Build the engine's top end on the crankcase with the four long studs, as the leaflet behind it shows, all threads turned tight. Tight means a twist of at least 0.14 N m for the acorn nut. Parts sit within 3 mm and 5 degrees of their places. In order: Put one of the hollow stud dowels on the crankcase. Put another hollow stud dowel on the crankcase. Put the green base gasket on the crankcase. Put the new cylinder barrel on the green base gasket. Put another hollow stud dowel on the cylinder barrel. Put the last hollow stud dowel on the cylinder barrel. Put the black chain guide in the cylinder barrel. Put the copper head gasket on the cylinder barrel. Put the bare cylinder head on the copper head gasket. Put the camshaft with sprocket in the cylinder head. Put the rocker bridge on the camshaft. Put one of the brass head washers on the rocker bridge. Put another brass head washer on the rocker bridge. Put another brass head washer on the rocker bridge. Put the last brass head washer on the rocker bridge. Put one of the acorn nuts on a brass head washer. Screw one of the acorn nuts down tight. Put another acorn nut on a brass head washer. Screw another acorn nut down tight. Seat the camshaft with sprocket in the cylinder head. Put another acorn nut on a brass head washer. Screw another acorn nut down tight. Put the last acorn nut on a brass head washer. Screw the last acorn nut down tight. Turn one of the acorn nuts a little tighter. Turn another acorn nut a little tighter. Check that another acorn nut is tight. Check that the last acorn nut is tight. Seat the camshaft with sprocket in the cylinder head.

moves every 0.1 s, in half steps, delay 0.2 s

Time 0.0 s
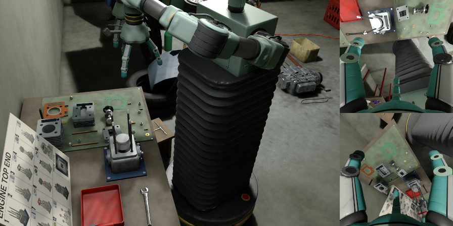C540 R457656566500600500559500419142t500418647i571541647m429541647e446626628 L474647497500600500441500581142t500582647i571459647m429459647e529601455

R504498499 L504498499
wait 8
Rt500501500i499500500m501500500 L507498498
Rt500509500i492496500m508496500 L518498488
R502500499t500512500i490494500m510494500 L536498475
R504502499t500511500i491494500m509494500 L569496453
R504504499t500508499i491495499m509495499 L598496432
R504502499t500506500i491495500m509495500 L620496415
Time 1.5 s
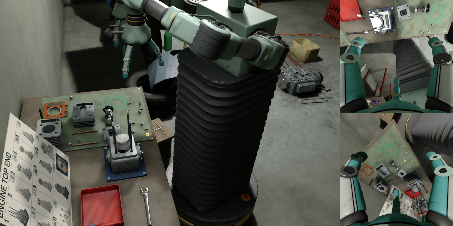C540 R457656566500600500559500419132t500426647i564537647m436537647e446626628 L476647495500600500441500581142t500582647i571459647m429459647e531601452

R504502499t500505500i491495500m509495500 L630498410
R504502499t500506500i490494500m510494500 L631498410
R504502501t500507500i490494500m510494500 L631498410e629518426
R502504501t500508500i490494500m510494500 L630498410
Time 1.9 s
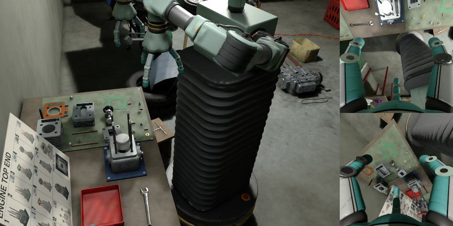C540 R457657566500600500559500419110t500435647i553531647m447531647e446626629 L496647481499600500441499581142t500582647i571459647m429459647e549602437

R502504501t500508500i490494499m510494499 L630498410
R502504501t500508500i490494495m510494495 L630498410
R502502501t500508500i490494491m510494491 L626498413
R502502501t500508500i489493487m511493487 L614498422
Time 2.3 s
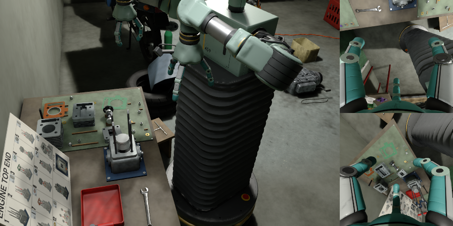C540 R457659566500600500559500419086t500444647i542524647m458524647e446627629 L519647465499600500441499581142t500582647i571459647m429459647e574605424

R502502501t500511495i490494490m510494490 L595500436
R502504501t500512491i490495494m510495494 L569498453
Rt500512489i491495498m509495498 L544498471
R501502502t500513490i495497499m505497499 L522498488
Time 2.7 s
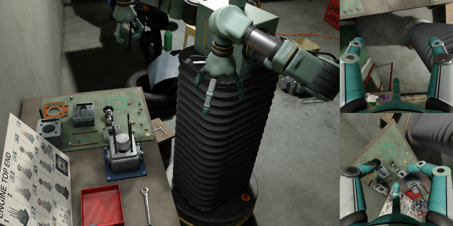C540 R458659565500600500559500419057t500455646i528516634m472516634e446628629 L540647450499600501441499581142t500582647i571459647m429459647e600609421

Rt500510494i496497500m504497500 L507498496
Rt500507497i496498500m504498500
Rt500505499
Rt500504500
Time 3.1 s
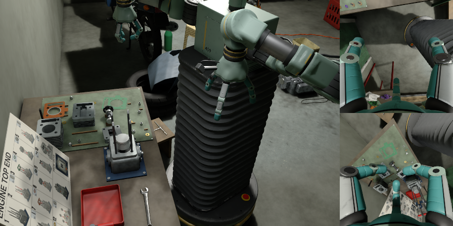C540 R457660565500600500559500419035t500471633i520512632m480511632e446628629 L546647446500600500441500581142t500582647i571459647m429459647e607611421

Rt500505500
Rt500503499i498499499m502499499
Rt500508496i491495494m509495494 L503496503
R503496503t500501499i498499499m502499499
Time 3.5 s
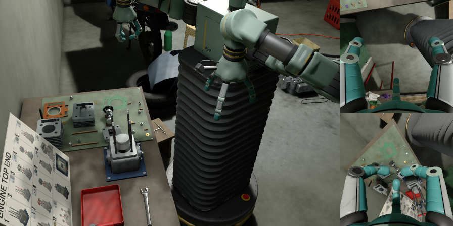C540 R458660566500600500559500419026t500477633i517510632m483510632e446628629 L546647446500600500441500581142t500582647i571459647m429459647e607611421

Rt500506497i492495495m508495495 L503496503
Rt500499502i505503503m495503503
hold
hold
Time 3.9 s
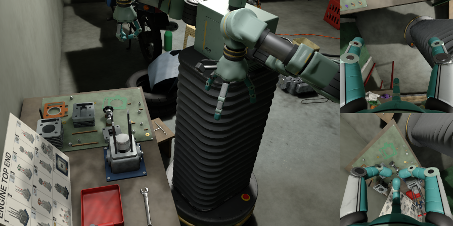C540 R458660566500600500559500419015t500481630i512507630m488507630e446628629 L546647446500600500441500581142t500582647i571459647m429459647e607611421

B500500501
B503498511
B508496528
B512494544
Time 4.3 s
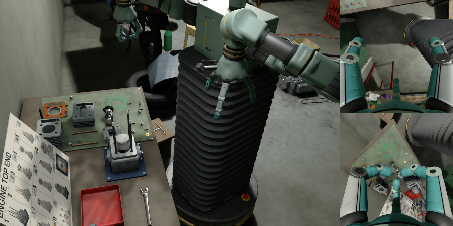C540 R458660566500600500559500419022t500481632i516510632m484510632e446628629 L546647446500600500441500581142t500582647i571459647m429459647e607611421

B514493551
B513494547
B510496533
hold
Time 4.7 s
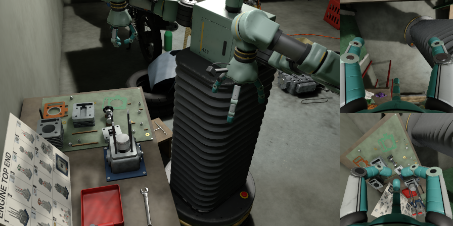C540 R452660552500600500568500426023t500481632i517510632m483510632e434628614 L554647443500600500432500574142t500582647i571459647m429459647e617611425

hold
hold
hold
hold
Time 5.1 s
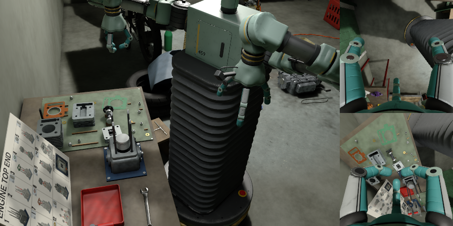C540 R450660544500600500572500430023t500481632i517510632m483510632e428628605 L557647441500600500428500570142t500582647i571459647m429459647e623611428

hold
hold
hold
hold
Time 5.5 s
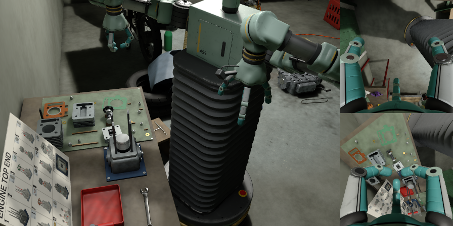C540 R450660545500600500572500430023t500481632i517510632m483510632e428628605 L558647442500600500428500570142t500582647i571459647m429459647e622611427

L505496504
hold
hold
R507498495
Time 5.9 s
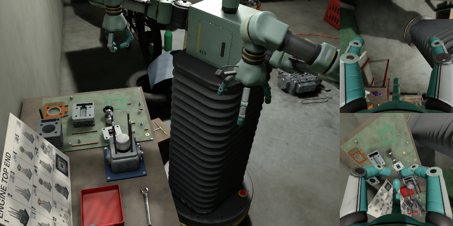C540 R451660545500600500572500430023t500481632i517510632m483510632e428628605 L558647442500600500428500570142t500582647i571459647m429459647e623611427

R518504486500498500500
R534528474500484500500
R547558463500468500500
R555586455500448500500
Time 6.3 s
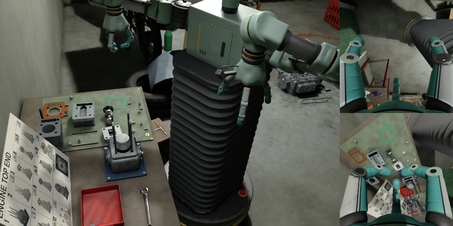C540 R451660544500600500572500431023t500481632i517510632m483510632e428628604 L558646442500600500428500570142t500582647i571459647m429459647e623611427

R557604452500432500500
R555614455500420500500
R551620458498414499500
R546622464498412499500
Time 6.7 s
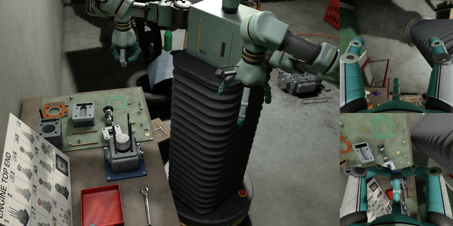C540 R460674536500600501589500454023t500481632i517510632m483510632e426636593 L558647442500600500428500570142t500582647i571459647m429459647e623611427

R542626469498410499500
R537628473498412499500
R532628475498414499500
R525626481500424500500
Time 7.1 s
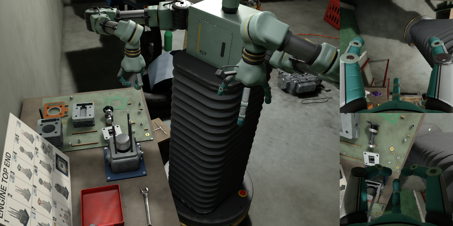C540 R469697528500600500600500507023t500481632i517510632m483510632e426648583 L558647442500600500428500570142t500582647i571459647m429459647e623611428

R518618486500436500500
R512602493497454501500
R507582499497470501500
R504558502
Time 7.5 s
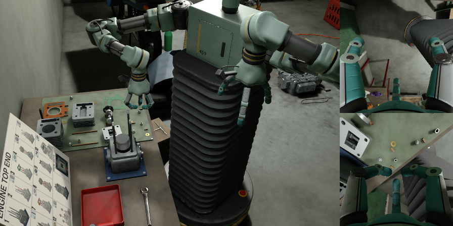C540 R474720524500600501584499554023t500481632i517510632m483510632e428659577 L558647442500600500428500570142t500582647i571459647m429459647e623611428

R502536501500494500500
R500518500
hold
R501500503
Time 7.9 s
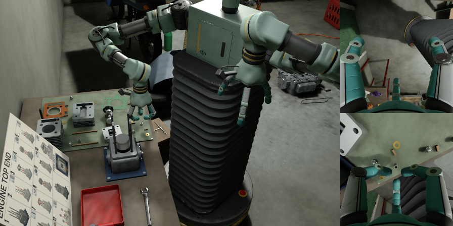C540 R475733524500600500576500565023t500481632i517510632m483510632e430666577 L558647442500600500428500570142t500582647i571459647m429459647e623611428

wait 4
R499498502
hold
hold
hold
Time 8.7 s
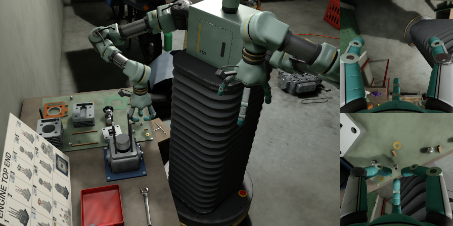C540 R475734524500600500576500565023t500481632i517510632m483510632e430667577 L558647442500600500428500570142t500582647i571459647m429459647e623611427

R499514502
R499532502497502501500
R499542502
R499536502
R501522503
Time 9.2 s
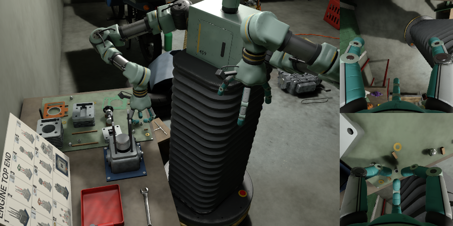C540 R474738523500600500576500565023t500481632i517510632m483510632e430668577 L558647442500600500428500570142t500582647i571459647m429459647e623611427

hold
hold
hold
Rt500505500i497498500m503498500
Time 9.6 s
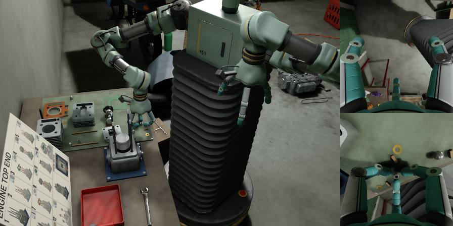C540 R474742524500600499576501565023t500481632i517510632m483510632e432671578 L558647442500600500428500570142t500582647i571459647m429459647e623611428

hold
R499498502t500505500i496498500m504498500
Rt500504500i496498500m504498500
Rt500503500i496498500m504498500
Rt500504500i496498500m504498500
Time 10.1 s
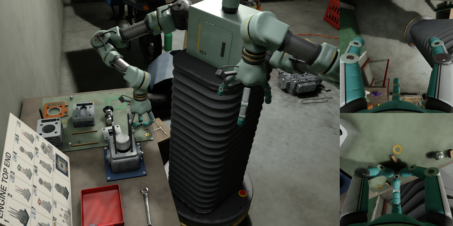C540 R474742524500600499576501565015t500486632i514508632m486508632e432671578 L558647442500600500428500570142t500582647i571459647m429459647e623611428

Rt500504500i496497500m504497500
Rt500499500i500499500m500499500
Rt500504496i493496494m507496494
Rt500509492i486492488m513492488
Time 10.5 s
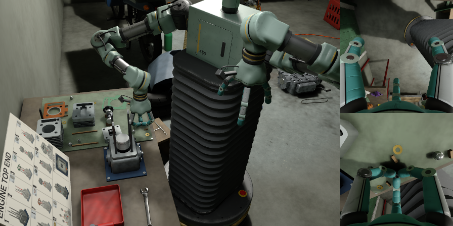C540 R474742523500600499576501565008t500489633i510506633m490506633e432671578 L558647442500600500428500570142t500582647i571459647m429459647e623611428

Rt500514490i482490484m518490484
Rt500512491i484491486m516491486
hold
hold
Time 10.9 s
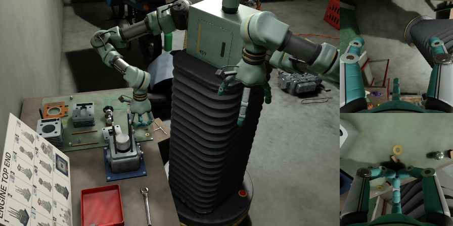C540 R474742524500600499576501565006t500490631i510505631m491506631e432671578 L558647442500600500428500570142t500582647i571459647m429459647e623611427

R502482501
R500464500
R496430494
R494404486
R488380470501500498500
